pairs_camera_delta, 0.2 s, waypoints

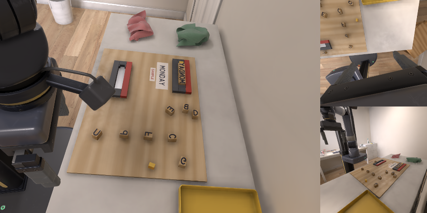R -160 54 329, -10 60 79, 15 80 -59, 110. Camera 647, 10 -60 -79

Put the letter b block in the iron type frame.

grip=-2
